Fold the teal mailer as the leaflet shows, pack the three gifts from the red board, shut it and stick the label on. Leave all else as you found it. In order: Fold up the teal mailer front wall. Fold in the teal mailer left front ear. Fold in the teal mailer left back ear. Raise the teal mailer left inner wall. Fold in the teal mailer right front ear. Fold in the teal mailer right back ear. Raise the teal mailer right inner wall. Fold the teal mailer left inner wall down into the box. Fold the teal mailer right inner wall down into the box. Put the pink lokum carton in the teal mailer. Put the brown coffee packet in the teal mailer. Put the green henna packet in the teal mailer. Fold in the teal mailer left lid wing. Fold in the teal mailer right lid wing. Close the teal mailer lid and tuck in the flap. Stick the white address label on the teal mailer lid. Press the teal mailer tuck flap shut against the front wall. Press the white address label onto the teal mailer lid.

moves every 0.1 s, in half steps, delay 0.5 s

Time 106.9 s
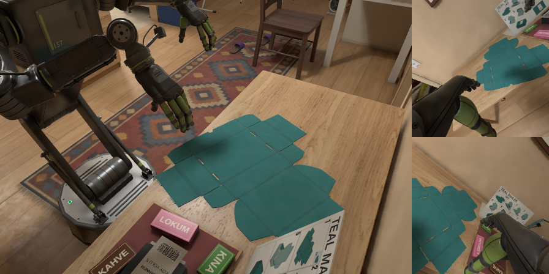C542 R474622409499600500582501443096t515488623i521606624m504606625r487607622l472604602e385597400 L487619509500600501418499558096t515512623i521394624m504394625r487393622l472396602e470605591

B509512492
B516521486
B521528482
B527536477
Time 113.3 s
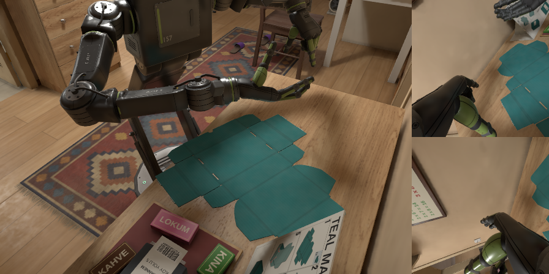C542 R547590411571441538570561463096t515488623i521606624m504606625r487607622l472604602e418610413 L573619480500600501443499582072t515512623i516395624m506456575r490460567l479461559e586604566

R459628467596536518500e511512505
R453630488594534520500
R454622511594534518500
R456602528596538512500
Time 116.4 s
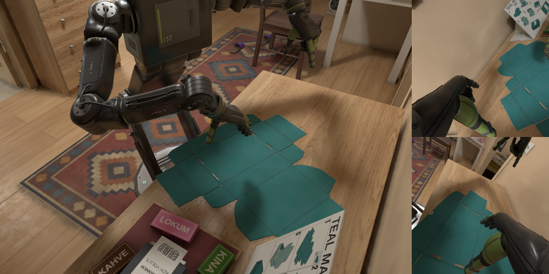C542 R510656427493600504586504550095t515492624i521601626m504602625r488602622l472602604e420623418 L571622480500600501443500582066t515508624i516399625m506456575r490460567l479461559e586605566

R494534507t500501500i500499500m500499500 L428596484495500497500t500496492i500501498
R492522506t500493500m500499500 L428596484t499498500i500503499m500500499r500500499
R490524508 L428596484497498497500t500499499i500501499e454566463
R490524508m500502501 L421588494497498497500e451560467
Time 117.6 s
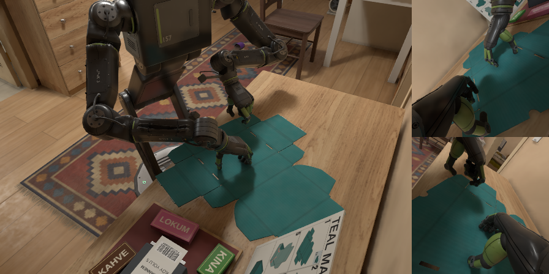C542 R515685428496600504587501550068t515505625i521588625m503588624r488590622l472592608e421635426 L522679473505600493442508581029t516483607i516423607m506456574r490460566l479461559e562648548

R490528506i500499500m501506503 L504518501
R490532506 L506538500
R490534508i499499500m501507504 L506546500e511492507
Rm501508504 L502540500e508494500
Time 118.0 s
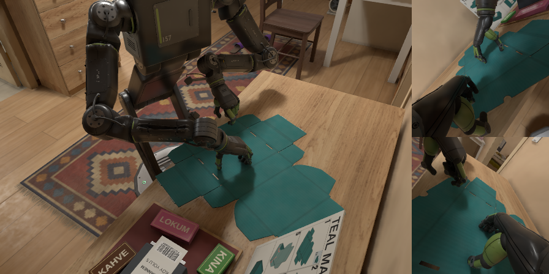C542 R515685428497600504587501550069t515505625i521590625m504588624r488590622l472592608e421635426 L513682477505600493442509581029t516483607i516423608m506456574r490460566l479461559e556653547

Ri499499500m501509504 L502524500
R488534505m501510504 L501514502
Rm501511504 L501514502
Lt501501501
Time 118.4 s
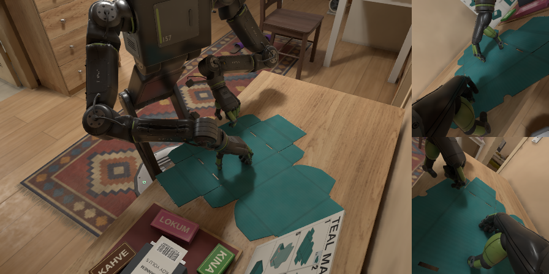C542 R515685428497600504587500550069t515504625i522590625m504587624r488590622l472592608e422635426 L514686477505600493443509581029t516483607i516423608m506456574r490460566l479461559e556653549

Rt499501499m501512503
Rm501513503 L505512497t501502501
L509512488
Rm500514503 L515510483
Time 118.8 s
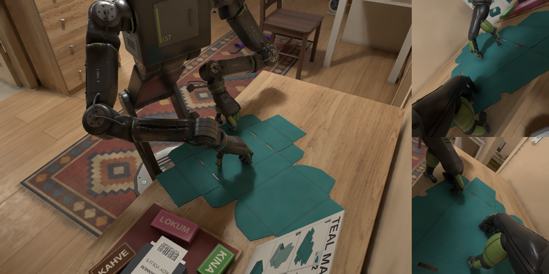C542 R515685428498600503587500550069t515504625i521589625m504586625r488590622l472592608e422636426 L514690477504600493442508581028t516483606i516423608m506456574r490460566l479461559e557653550

Rt500500501 L517510484
Rm500514503 L514510487
Rt501499501m500515503
Rm501515503 L510508492486500488500t501496499
L508504494474498481500
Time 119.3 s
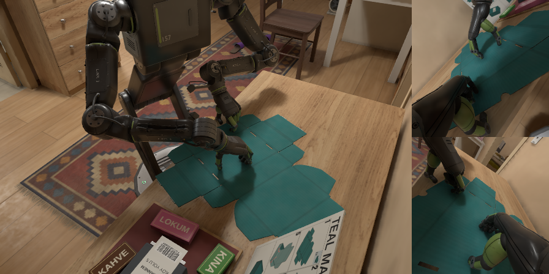C542 R515685428498600504587500550068t515505624i521589625m504587625r488590622l472592608e421636426 L515689476504600493443508582030t516484607i516423608m506456574r490460566l479461559e557653549

L507502496467498477500t501494498
Rm501516503 L507502496465498475500t500493498e498502508
Rt501498499 L508502494465498475500
L506498493467498475500t501494498
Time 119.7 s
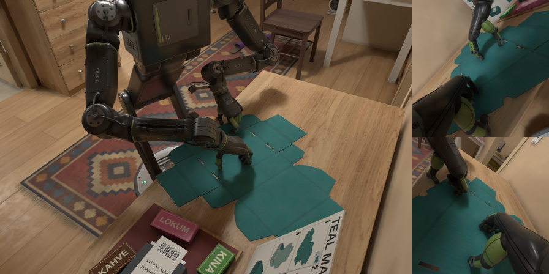C542 R515685428498600503587500550068t514505625i521589625m504587625r488590622l472592608e422636426 L516689474503600494443507582033t516487608i516423608m506456574r490460566l479461559e557652548

Rm502514502 L505494495472500479500
Rm502513502 L505494495477500484500t502495498
Rt500501500 L506492493481500487500
Rm503512502 L506488493481498487500
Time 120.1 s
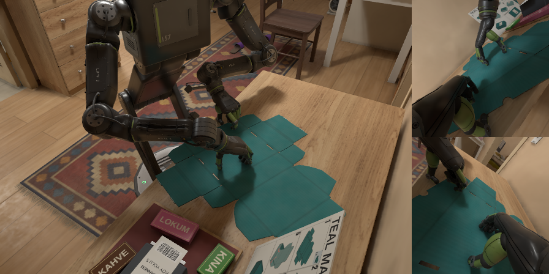C542 R515685428498600503587500549069t515505625i521589625m503588625r488590622l472592608e422636426 L516687474517595475445530578032t516486607i516423608m506456574r490460566l479461559e556653552

L506490491t502496498
Rm503511503 L504494491493500496500
Rm504510503
Lt503498499
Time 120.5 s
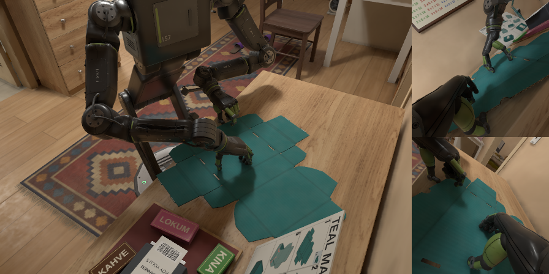C542 R515685428499600504587499549072t515503624i521589625m503591625r488590622l472592608e421636426 L516685474529587459450550571029t515483607i516423608m506456574r490460566l479461559e554654554

L504498491
Rm504510503 L507496489
Rm504509503 L514488485503500505500t503499499
L522480479508502508500
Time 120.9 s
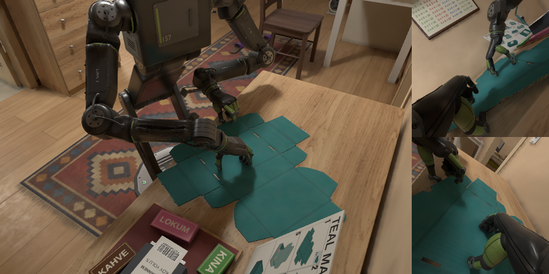C542 R515685427499600503587499549071t516504624i521589625m503592625r488590622l472592608e421636426 L517683474533582453453557568028t515482606i516423608m506456574r490460566l479461559e554655555

Rm505507502 L525476475510504509500
L523474475512502509500e532474471
Rm505503502 L522468471517500513500t503499499e531474458
Rt501506501i500497500m501500501 L522464464523500516500
Rt501512500i500494500m501496500 L525466457525500517500
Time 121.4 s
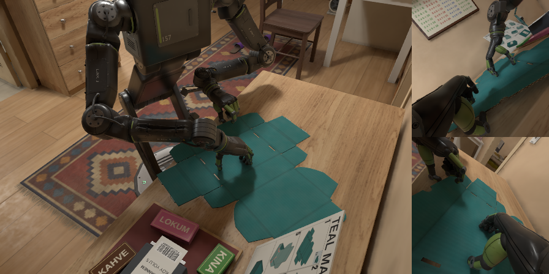C542 R515685427499600503587499549072t516504624i521589625m503592625r488590622l472592608e421636426 L518682473532583454453556569028t516483606i516423608m506456574r490460566l479461559e555654555

Rt502516500i500492500m501494500 L528474454525500517500
Rt502514500m502493501 L529486452527500517500
Rt502510500i501497500m501493501 L529498452525500517500
Rt501504500i501499500 L525514457514498510500
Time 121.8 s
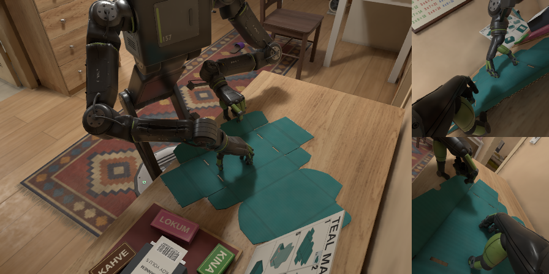C542 R516685428499600503587499549075t514505624i521589625m504600625r488590622l472592608e421636426 L522677470524590464451544575029t516483607i516423608m506456574r490460566l479461559e560650551

Rt501500500i501500500m501494501 L524526461t500501500
Rt501498500i501501500 L524530461t499501500e504492483
Rt501497501i501502501m501495502 L524528463t498501500
Ri501503501 L515526475
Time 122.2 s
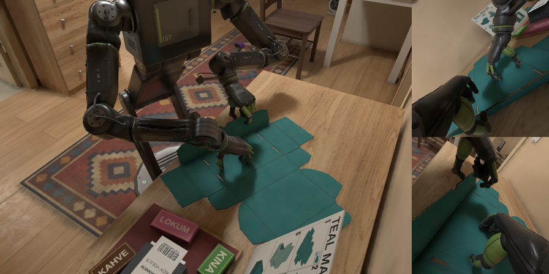C542 R515685428497600504587501549069t514509624i520586625m503600624r488590622l472592608e422635426 L527672462512598482447521582028t518482606i516423608m506456574r490460566l479461559e564645542

Rt501496500 L507526487t498501500
Rm501496501 L503530497
Rt501495500i501504500 L502528500
L501524502t499501500
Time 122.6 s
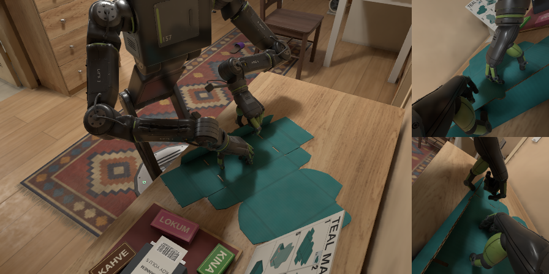C542 R516685428497600504587501549067t514511624i520585625m503599624r488590622l472592608e422635426 L533676453507599489445514583029t518483606i516423608m506456574r490460566l479461559e565644538

L500512508500502498500t499507507i499493509
L489486526500508498500t499514515i499491516
L482468547500514500500t500515516
Rt501496500 L486474562498516500500t500509510e527478540
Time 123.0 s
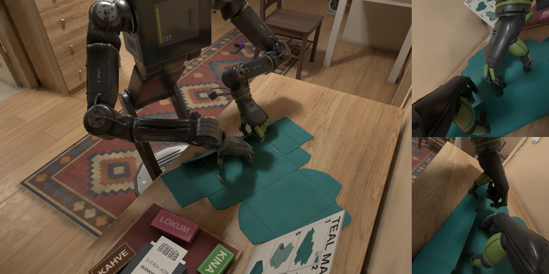C542 R516685428497600504587500549068t514510624i520585626m502599624r488590622l472592608e422635426 L535680449507599488445514583029t516483606i516423608m506456574r490460566l479461559e565644537

L501496570498514500500t499502504i500498502e531474557
L516510568500510500500t500498501e531470566
L523514562500512500500e530462568
L523508547499518498500e530454561
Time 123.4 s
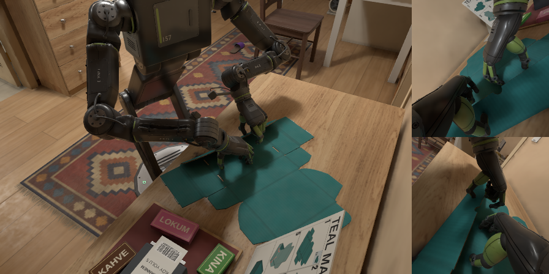C542 R516685428497600504587501549068t514509624i520585625m502599624r488590622l472592608e422635426 L534680452507599489448513584039t515489613i515416617m506456574r490460566l479461559e565644539

L520500536497524497500
L517496531496526499500
L519498532496526499500
L519498532496526499500
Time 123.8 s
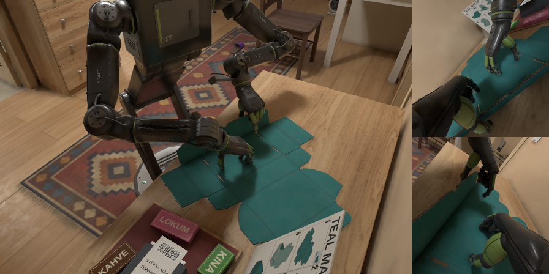C542 R516685428497600504587501549068t514509624i520585625m502599624r488590622l472592608e422636426 L534677465506599487456514589049t515497624i515411624m506456574r490460566l479461559e571639552

L516498527496522499500
L508500517498514500500
hold
hold
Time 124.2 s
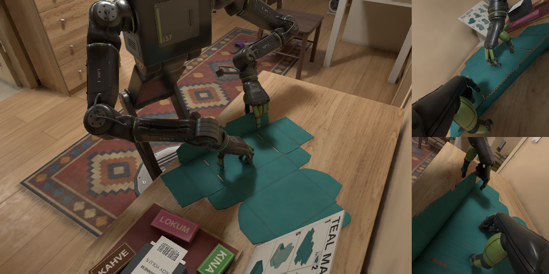C542 R516685428497600504587501549068t514509624i520585625m502599624r488590622l472592608e422635426 L539677474505599484471516594048t515496623i515411624m506456574r490460566l479461559e577628566

hold
L498502501
hold
L495504503
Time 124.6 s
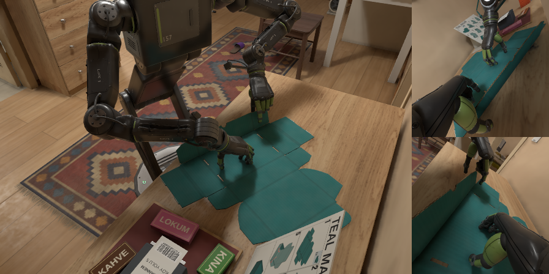C542 R516685428497600504587501549068t514509624i520585625m502599624r488590622l472592608e422635426 L542676479503598481486519597048t515496623i515411624m506456574r490460566l479461559e579618576

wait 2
L525496484
L552490466
L553486454504500501500
L536488449510500501500
L521492441514500502500t497499500
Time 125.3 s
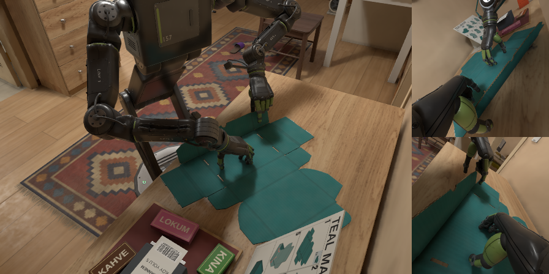C542 R516685428497600504587501549068t514509624i520585625m502599624r488590622l472592608e422635426 L542676479503598481486519597048t515496623i515411624m506456574r490460566l479461559e579618576

L508494438514500502500
L486494441516500502500e507514401
L468494446516498502500t498498500
L457494458512492501500
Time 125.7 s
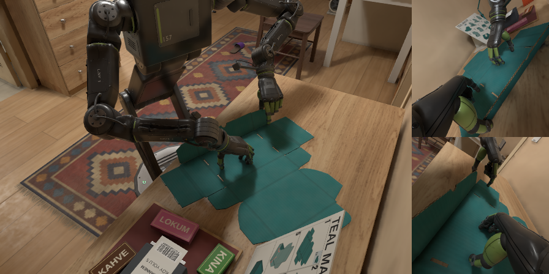C542 R516685428497600504587501549068t514509624i520585625m502598624r488590622l472592608e422635426 L550674473502598483486518597048t516496623i515411624m506456574r490460566l479461559e581616573

L449496473508482500500
L448502487504474501500t501498500
L447510499500470500500t502498500
L448520511500468500500
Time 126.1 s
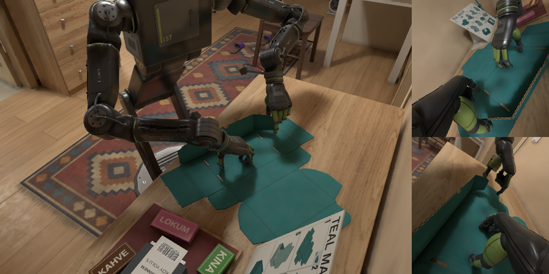C542 R516685428497600504587501549068t514509624i520585625m502598624r488590622l472592608e422635426 L553673460500600494486506599048t513497623i515411624m506456574r490460566l479461559e583618558

L454524517500470500500t503498500
L470518513500482500500t503499499
L491506504
L514486485499510498500t501501500
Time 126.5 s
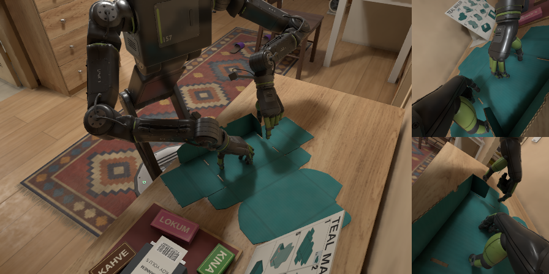C542 R516685428497600504587501550068t514509624i520585625m502598624r488590622l472592608e422635426 L543672454500600500474500597048t511496623i515411624m506456574r490460566l479461559e580624543

L530470471495522497500t500502500
L537456474492528498500t499502500e529452509
L539450485492530498500t501502500e532448521
L538446497492530498500e528450526
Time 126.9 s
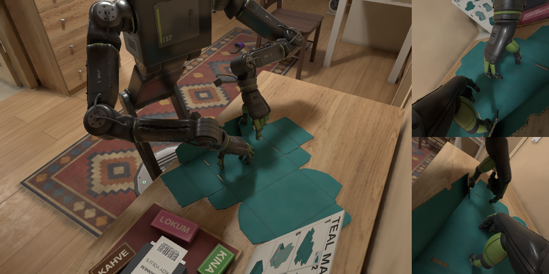C542 R516685428497600504587501549068t514509624i520585625m502599624r488590622l472592608e422636426 L534675456500600500456500590045t513493623i515411624m506456574r490460566l479461559e575632537

L538450504492530498500t502499499i500503495e525454533
L553476503494538499500t502492492i501511483
L567506503498548500500t502488485i501510486
L574522502500552500500t501489495i501504500m500500499r500500499
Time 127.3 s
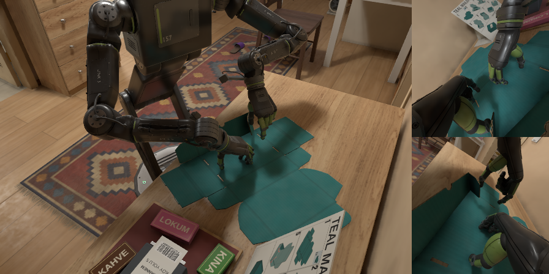C542 R516685428497600504587501550068t514509624i520585625m502599624r488590622l472592608e422635426 L540669451501600497468503595046t513494623i515411624m506456574r490460566l479461559e578626539

L573522498500550500500t499501497i500500498m500500501r500500501
L568526491500550500500t499501498i500501498r500500501e504486470
L563528481498550500500t500492495i501510493m500500498r500500498l500499498e497506448
L554532468498550500500t500498494i500500497m500501500r500500499l500499500e489524423
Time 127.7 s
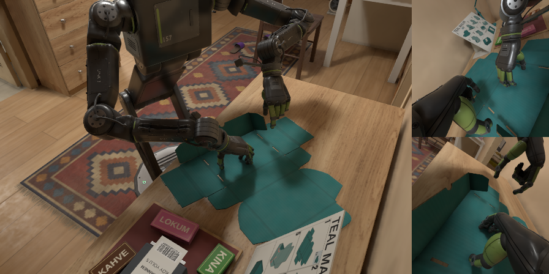C542 R516685428497600504587501549068t514509624i520585625m502599624r488590622l472592608e422635426 L550659451501600491493509599041t515493621i515417618m506456574r490460566l479461559e584615548

L547540462500552500500t500498500i500502499m500500499
L535554459498548500500t500504498i499495500m500500501r500500501l500500501
L522570464498538500500
L508556477500522498500m500500501
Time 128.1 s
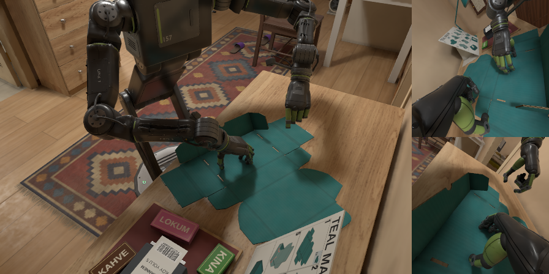C542 R516685428497600504587501549068t514509624i520585625m502599624r488590622l472592608e422635426 L566664450497600493530508595032t515486613i516422611m506456574r490460566l479461559e586609553

L500526494500510498500i500499499
hold
hold
L496528499
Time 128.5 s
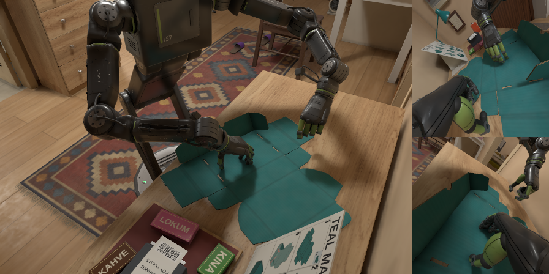C542 R516685428497600504587501550068t514509624i520585625m502598624r488590622l472592608e422636426 L577673442494600493561509578027t515482609i516425608m506456573r490460565l479460559e583614538

L493554496
L492554498
L494536500
L488518499
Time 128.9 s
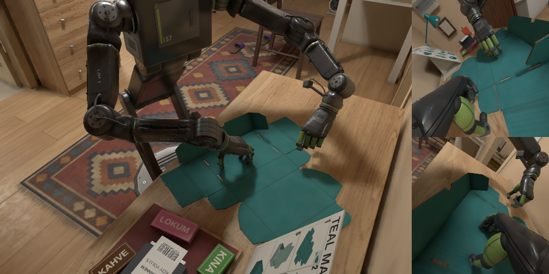C542 R516685428497600504587501550068t514509624i520585625m502598624r488590622l472592608e422635426 L578680439493600494569509571030t516484607i516423607m506456574r490460566l478461559e580618530

L483508496
L477508492
L476508490
Lt501499499
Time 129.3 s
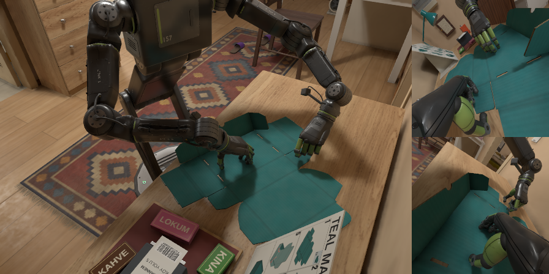C542 R516685428497600504587501549068t514509624i520585625m502599624r488590622l472592608e422636426 L578688438493600494569509571030t516484607i516422607m506456574r490460566l478461559e577622528

L481508495497500503500t501497499
L482506497489500512500
L484502498480500520500t502496499
L485500500475500525500
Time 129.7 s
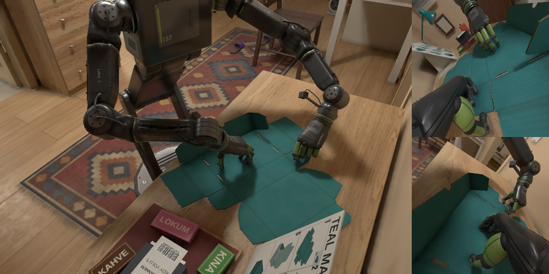C542 R516685428497600504587501549068t514509624i520585625m502599624r488590622l472592608e422636426 L577690437494600494569508572030t515485607i516422607m506456574r490460566l478461559e576623527

L485498500475502525500t502495498
L484496500475502527500e473522468
L482494499477500525500t502495498
L482490499480500520500
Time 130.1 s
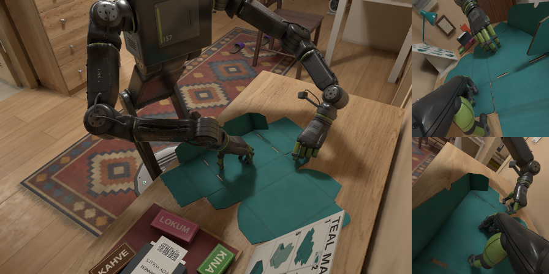C542 R516685428497600504587500550069t515507624i520584625m502597624r488590622l472592608e422636426 L576689437492599491569512572032t515486607i516422607m506456574r490460566l478461559e576624527

L480488497483502516500t503496498
L478486496486502515500
L478484496488500514500t503497499
L478488496
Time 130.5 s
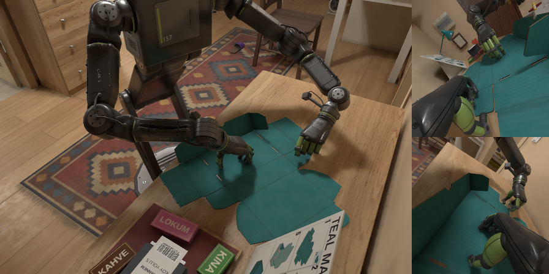C542 R515685428497600504587500550069t516506624i521584625m503596624r488590622l472592608e422636426 L576687437476594475565535567030t515484607i516422607m506456574r490460566l478461559e575628530

hold
Lt504498499
Lt504499499
hold
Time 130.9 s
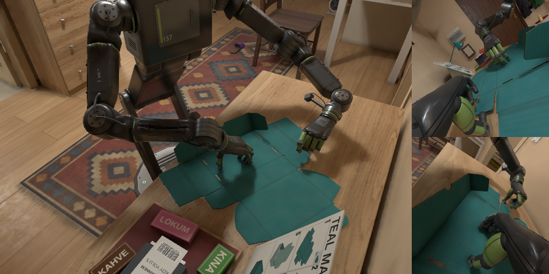C542 R515685428497600505587500550069t516505624i521583625m503595624r488590622l472592608e421636426 L576685436467587464561549563028t515483606i516422607m506456574r490460566l478461559e573631530

L479492495500502500500t504500500
L475484492502504499500
L475478492505504497500t504500500
L475476492505504497500
L468474488508506492500
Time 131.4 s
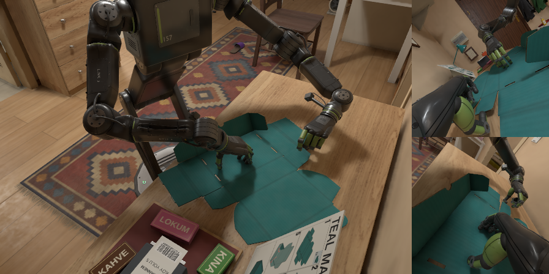C542 R515685428497600504587500550069t516505624i521582625m503595624r488590622l472592608e421636426 L575683436464585462559552561028t515482606i516422607m506456574r490460566l478461559e573631531

L461470484514512485500
L453472482517516482500
L449478481520516480500
L448486478520512478500
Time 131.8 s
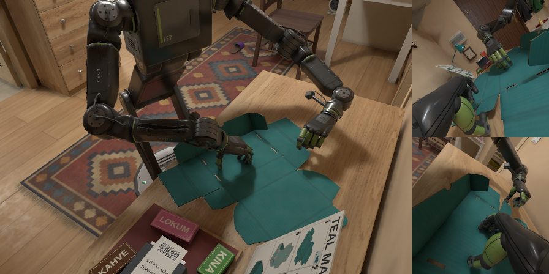C542 R515685428497600505587500550069t516504624i521582625m503594624r488590622l472592608e421636426 L574680435465587465561550561029t516483607i516422607m506456574r490460566l478461559e574630530

L448494478518508478500t502501500
L450508479515504481500e481476437
L454520480512502486500t502502501e474490440
L459532483t502503501e467510444
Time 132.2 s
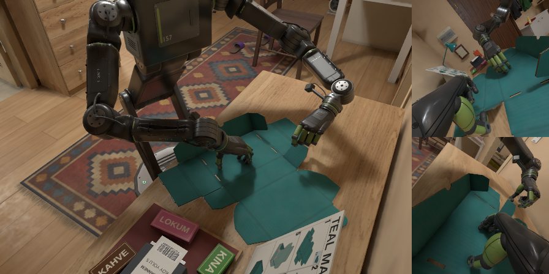C542 R515685428497600504587500550069t516505624i521582625m503594624r488590622l472592608e421636426 L570674433472593475571537560028t517483606i516422607m506456574r490460566l478461559e576624528

L462542486502500499500t501504501e463522449
L466530481t499502500
L465530483498500501500
L467530485497500503500t498501500
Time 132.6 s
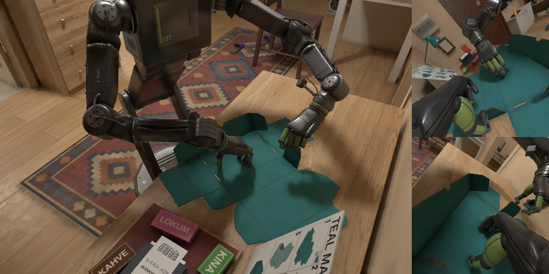C542 R515685428497600504587500550069t516505624i521583625m503595624r488590622l472592608e422636426 L561671428486598489579518559027t517481606i516422607m506456574r490460566l478461559e576617520

L470532486
L476536490t498500500
L481540493
L490530499
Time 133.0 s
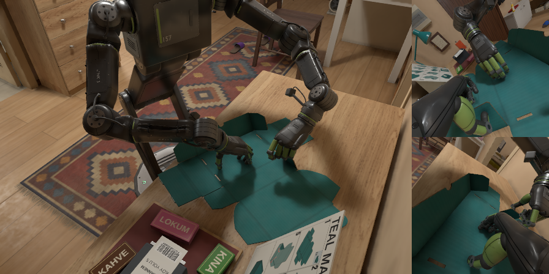C542 R515685428497600505587500550069t516505624i521583625m503595624r488590622l472592608e421636426 L553678424489599492580514559030t519484607i516422607m506456574r490460566l478461559e572619515

hold
Lt499500500
R490534506499498510500 Lt499500500
hold
